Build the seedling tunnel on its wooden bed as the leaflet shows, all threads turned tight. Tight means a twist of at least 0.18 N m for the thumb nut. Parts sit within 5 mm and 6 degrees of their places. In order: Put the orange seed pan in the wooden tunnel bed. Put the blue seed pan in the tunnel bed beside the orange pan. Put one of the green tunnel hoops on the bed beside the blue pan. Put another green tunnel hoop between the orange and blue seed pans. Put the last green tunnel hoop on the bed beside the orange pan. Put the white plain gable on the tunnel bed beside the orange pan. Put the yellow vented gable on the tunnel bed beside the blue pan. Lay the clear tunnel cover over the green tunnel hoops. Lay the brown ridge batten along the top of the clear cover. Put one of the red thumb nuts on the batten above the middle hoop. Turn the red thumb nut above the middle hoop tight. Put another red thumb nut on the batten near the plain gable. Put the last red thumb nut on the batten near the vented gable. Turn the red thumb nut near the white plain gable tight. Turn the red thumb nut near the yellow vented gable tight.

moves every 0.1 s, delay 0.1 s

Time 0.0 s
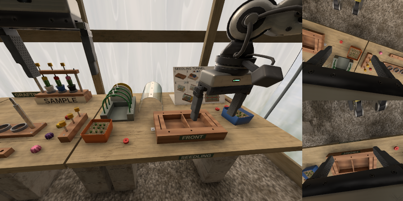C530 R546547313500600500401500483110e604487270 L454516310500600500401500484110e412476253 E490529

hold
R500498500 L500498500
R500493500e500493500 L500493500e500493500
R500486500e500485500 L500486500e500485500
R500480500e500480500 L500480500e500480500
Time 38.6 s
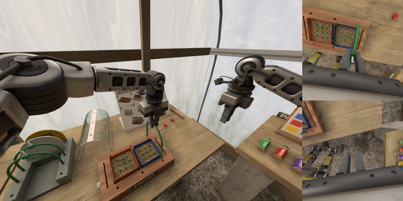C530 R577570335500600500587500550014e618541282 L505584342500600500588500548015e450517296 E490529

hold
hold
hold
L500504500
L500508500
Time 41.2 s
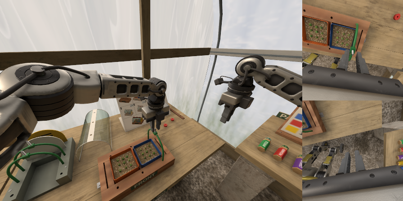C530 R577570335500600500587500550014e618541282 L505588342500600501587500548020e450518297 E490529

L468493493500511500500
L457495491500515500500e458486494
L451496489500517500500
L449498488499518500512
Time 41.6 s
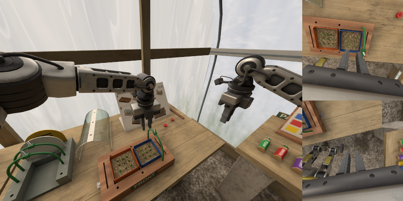C530 R577570335500600500587500550014e619541282 L493585340500600501594499535020e438514295 E490529

L448499488499519500500
L448499488500519500500
L448500488500518501500
L448500488499518501500
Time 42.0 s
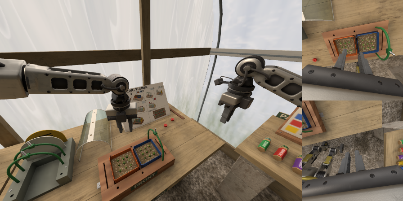C530 R577570335500600500587500550014e619541282 L471585335501600501600499507032e416512289 E490529

L448500488499518500500
L448501488500518500500e464503473
L448501488500518501500e467503472
L449500489500518501500e469506471
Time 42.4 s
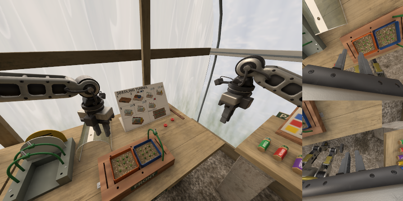C530 R577570335500600500587500550014e619541282 L448585329501600500598499480032e399513278 E490529

L448501489500519500500e471508470
L448502488499519500500
L449501488500518501500
L448501488500518501500
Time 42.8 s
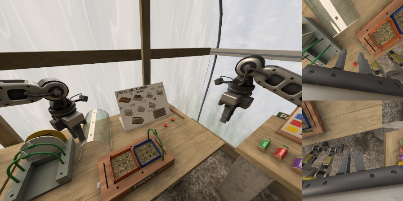C530 R577570335500600500587500550014e619541282 L425585324501600500589499454032e386517265 E490529

L448501488500519500500
L448501489500519500500
L448502489500519501500e489507476
L450502489500518501500
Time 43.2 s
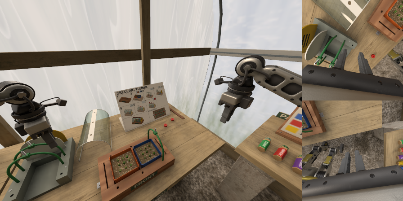C530 R577570335500600500587500550014e619541282 L402585319501600500573499431032e378522252 E490529

L452501489500517501500
L460501491500514501500
L473501494500510500500
L486501497500506500500
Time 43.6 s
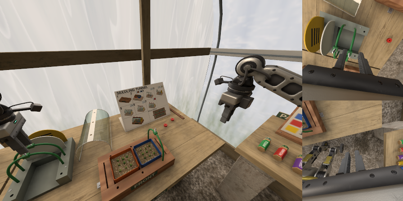C530 R577570335500600500587500550014e619541283 L382586315500600500554500416032e374525243 E490529

L495500499
hold
hold
L500505500
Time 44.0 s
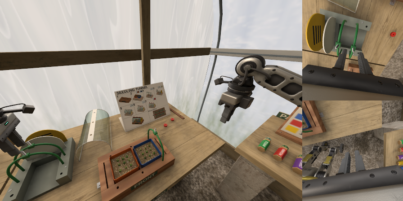C530 R577570335500600500587500550014e619541282 L378586314501600500549500413032e374526242 E490529

L501511500
L501516500499500500500
L501518500
L500518500
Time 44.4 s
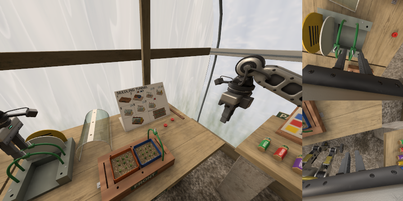C530 R577570335500600500587500550014e619541282 L379592314500600499549499413032e374527243 E490529

L500516500
L500514499500500501500
L500511500
L500506500
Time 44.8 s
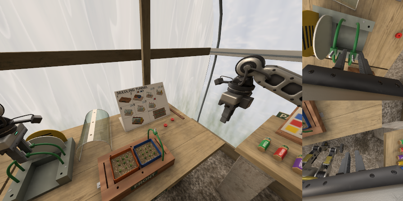C530 R577570335500600500587500550014e619541282 L379598314500600499549499413032e374528243 E490529

L500502500
hold
L500500500500500500468
hold
hold
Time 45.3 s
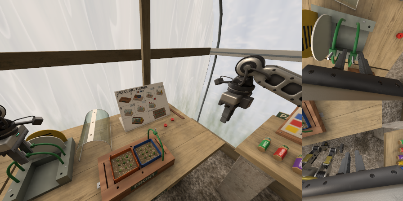C530 R577570335500600500587500550014e619541282 L379599314500600499549500413024e374529244 E490529

hold
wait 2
L500492500
L500484500e500494497
L500476500e500492497
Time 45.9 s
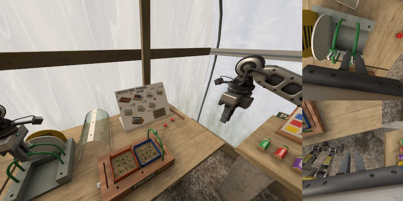C530 R577570335500600500587500550014e619541282 L379598314499600499549500413015e374529243 E490529

L501471500e501490499
L503466501500499500500
L507464501500497500500
L517464503500493500500
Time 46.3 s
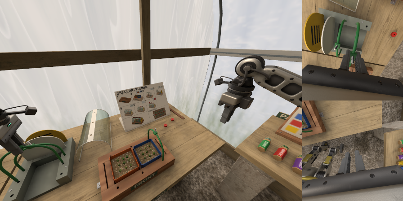C530 R577570335500600500587500550014e619541282 L379584314500600500550500414015e374524242 E490529

L527467504500488500500
L536474506500484499500
L541482506500482499500
L543488506499481500500
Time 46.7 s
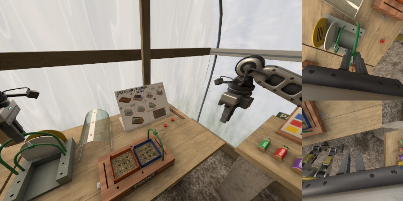C530 R577570335500600500587500550014e619541282 L390572316500600500564500423015e376520245 E490529

L544492507500481500500e511485518
L544496507500481500500e512485518
L543498507500481500500e512488519
L543501507500481499500e514489521
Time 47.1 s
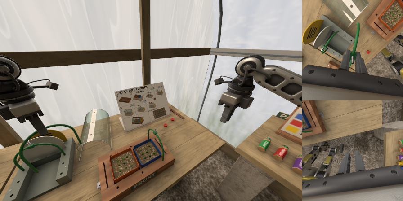C530 R577570335500600500587500550014e618541282 L411568319499600499585500447015e382513255 E490529

L543502507500481499500
L543503506500481500500
L544504506501481500500
L544506507501481500500
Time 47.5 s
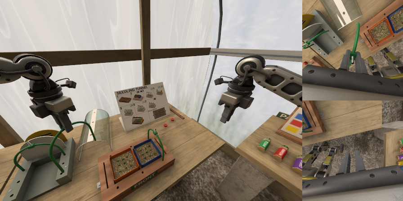C530 R577570335500600500587500550014e619541282 L428568321500600499595500469015e387509262 E490529

L543507507500481499500
L543508507500480499500e526492524
L543509506500480500500e529491523
L543511506500481500500
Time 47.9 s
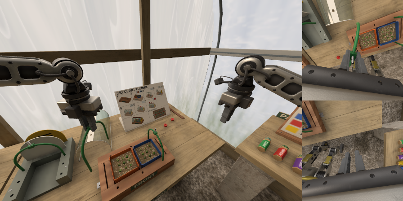C530 R577570335500600500587500550014e619541282 L447572324500600500600500498015e397506273 E490529

L543512507500481500500
L543514507500481500500
L543516506501481500500
L540518506501482500500
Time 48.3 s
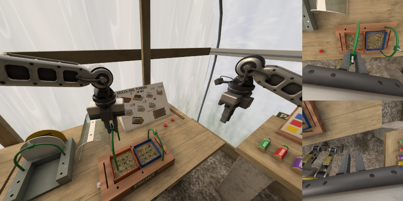C530 R577570335500600500587500550014e619541282 L468578327499600499596501530015e415505285 E490529

L536520506500484499500
L525519504500489499500
L514515502500494500500
L505508501
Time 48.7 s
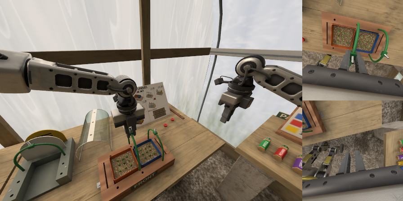C530 R577570335500600500587500550014e618541282 L481585329500600499588501548015e424508290 E490529

hold
hold
hold
L500502498501500499500
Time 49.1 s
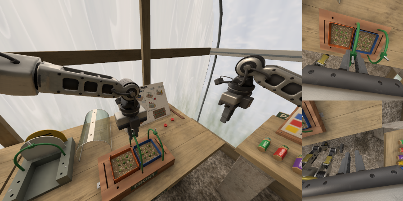C530 R577570335500600500587500550014e619541282 L482587329500600499587501549015e426509291 E490529

L500506498
L500509499
L500511499
L501515500
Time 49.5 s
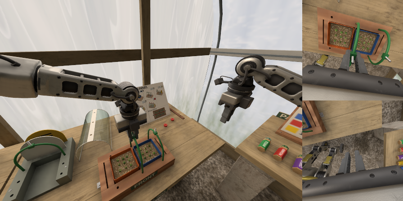C530 R577570335500600500587500550014e619541282 L482590329500600500587500549015e425510291 E490529

L501519500
L500519500e504507504
L500515500e504504503
L500508500
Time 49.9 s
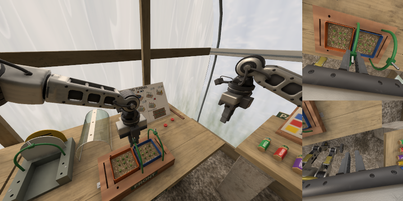C530 R577570335500600500587500550014e619541282 L482599329500600500587500549015e427513293 E490529

hold
hold
L500501500500499500510
L500501500500499500505
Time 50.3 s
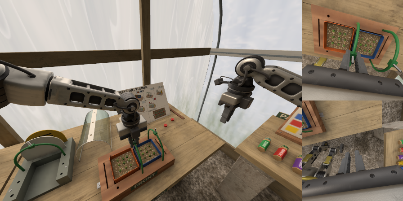C530 R577570335500600500587500550014e619541282 L482599329500600500587500549015e427514293 E490529

hold
hold
L500498500
L500492500
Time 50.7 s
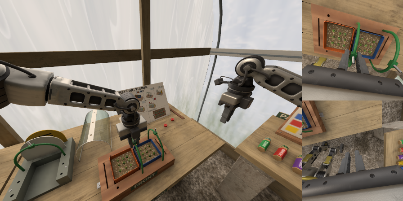C530 R577570335500600500587500550014e619541282 L482599329500600500587500550020e427514293 E490529

L500486500
L500478500
L499473500500501500500
L496477499500502500500
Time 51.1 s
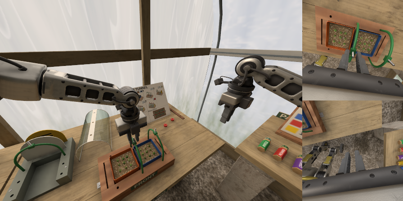C530 R577570335500600500587500550014e619541282 L482592329501600500587500550020e426511292 E490529

L490485499500504500500
L478491499500509500500
L466494499500514500500
L458496498500517500500
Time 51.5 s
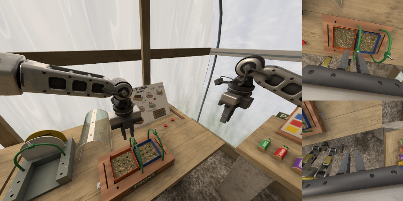C530 R577570335500600500587500550014e618541282 L475586328501600500591499541020e421508289 E490529

L456497498500518501512
L456499498500518501500
L456500499500518500500
L456500498500518500500
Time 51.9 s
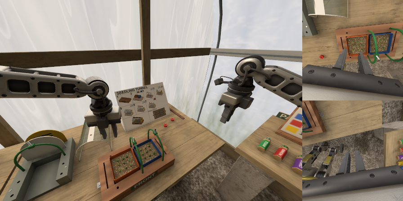C530 R577570335500600500587500550014e619541282 L456585328500600500599500515032e406509282 E490529

L456500498500518501500e474504479
L456500498500518501500e477504479
L456500498500518500500
L456500498500518500500
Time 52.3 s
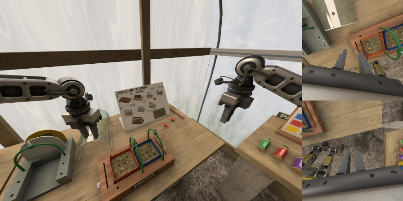C530 R577570335500600500587500550014e619541282 L437584327500600500599500488032e394511273 E490529

L456501498500518501500
L456501499500518501500
L456501499500519500500
L456501498500519500500
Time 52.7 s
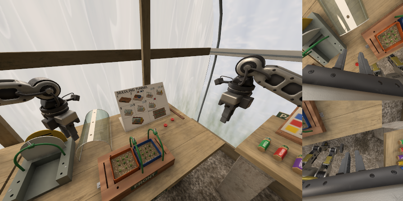C530 R577570335500600500587500550014e619541282 L418585326500600500592500462032e386516264 E490529

L456501498500518501500e490505485
L456501498500518501500e492504487
L457501498500518500500e492506487
L456501498500518500500e493507489
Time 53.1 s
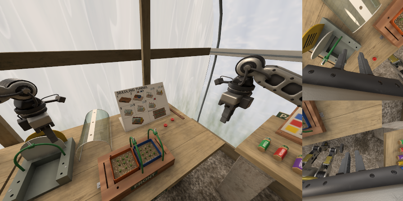C530 R577570335500600500587500550014e618541282 L398585325500600500578500438032e381519257 E490529

L456501498500519501500
L457502498500518501500
L460502499501517500500
L469501499501513500500
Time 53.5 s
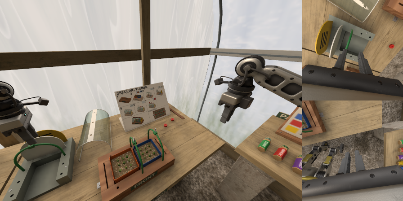C530 R577570335500600500587500550014e619541282 L380586324501600500559500419032e378522253 E490529

L480501499500509501500
L491500500
hold
hold
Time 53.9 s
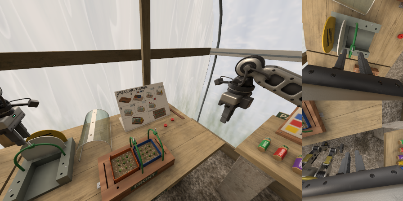C530 R577570335500600500587500550014e619541282 L372586324500600500550500413032e377524252 E490529

L500505500
L501510501
L501516501499500500500
L501518501
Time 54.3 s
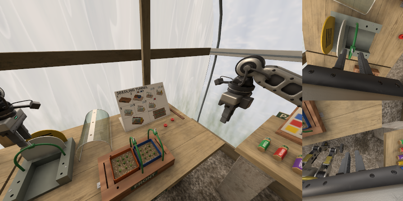C530 R577570335500600500587500550014e619541282 L372589324500600500550500413032e377524252 E490529

L500518500
L500517500
L500514500
L500511500
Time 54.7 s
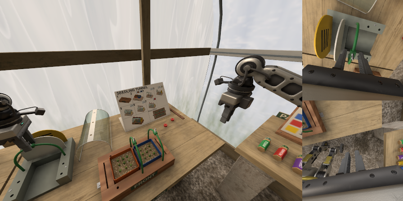C530 R577570335500600500587500550014e619541282 L372597324500600500550500413032e378528254 E490529

L501506500
L501502500
hold
L500500500500501500468
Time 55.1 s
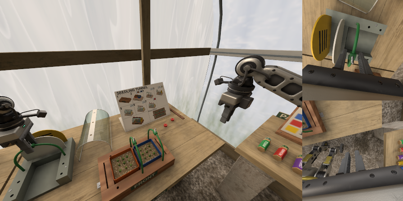C530 R577570335500600500587500550014e619541282 L373599324500600500550500413032e378528254 E490529

hold
L500500500500500500500
hold
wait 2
L500492500
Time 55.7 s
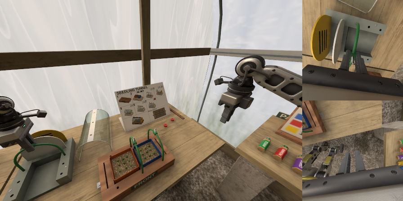C530 R577570335500600500587500550014e619541282 L373599324500600500549500413015e378528254 E490529

L500484500e501490499
L500476500e501489498
L500470500
L503467500500498500500
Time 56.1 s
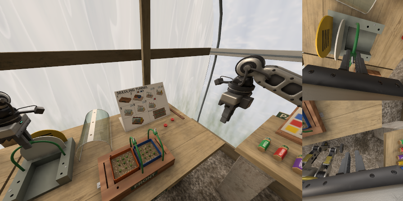C530 R577570335500600500587500550014e619541282 L373593324500600500549500413015e378525254 E490529

L509466499500495500500
L520467498500490500500
L530470497500485500500
L535476496499482500500
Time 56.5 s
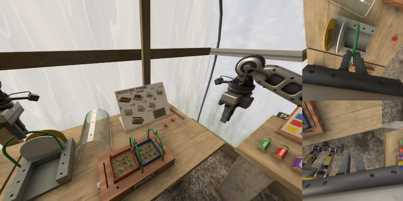C530 R577570335500600500587500550014e619541282 L377578324500600500556500417015e378520252 E490529

L536481496499481499500
L536486497500481499500e504488501
L536489496500480500500
L536490496500480500500
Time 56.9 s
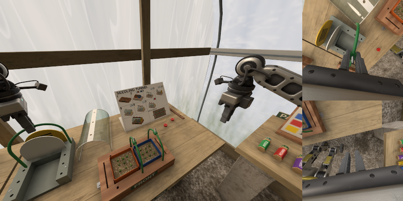C530 R577570335500600500587500550014e619541282 L392569322500600500577500436015e379516251 E490529

L536492496500481500500
L536494496500481499500
L537495497500481499500
L536496497500481500500
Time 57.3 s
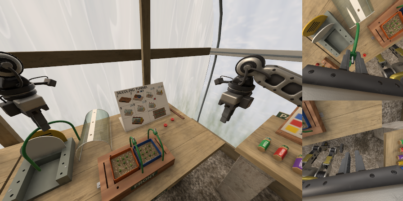C530 R577570335500600500587500550014e619541282 L408566320500600500592500461015e381512253 E490529

L536498496500480500500e510487510
L536500496500480499500e511487510
L536502496500481499500
L536503497500481500500
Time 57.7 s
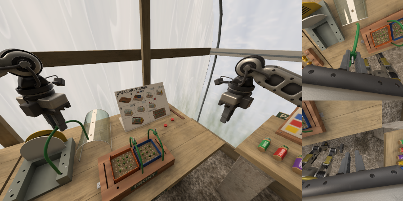C530 R577570335500600500587500550014e619541282 L424565319500600500599500489015e386507258 E490529

L536505497500481500500
L536508496500481500500
L536512496500480499500
L536517496500480499500
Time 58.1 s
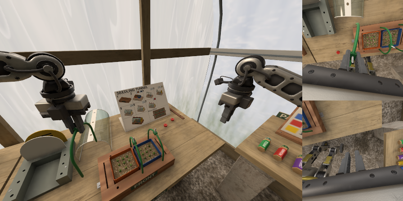C530 R577570335500600500587500550014e619541282 L440568317499600500599501517015e392503264 E490529

L535523496500481500500e522494520
L529530497500484500500
L523534498500488500500
L513530499500493499500
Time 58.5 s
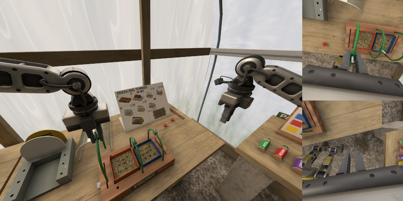C530 R577570335500600500587500550014e618541282 L454577316499600500590500543015e400502273 E490529

L506521499500497499500
L501510500
hold
hold
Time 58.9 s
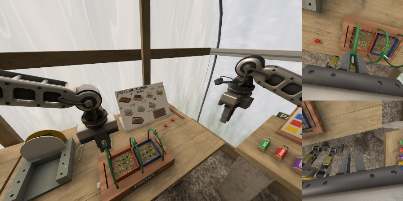C530 R577570335500600500587500550014e619541282 L458587315500600500587500549015e403505277 E490529

L500500500
hold
L500503500
L500507500
L500510500501500500500
L500511500
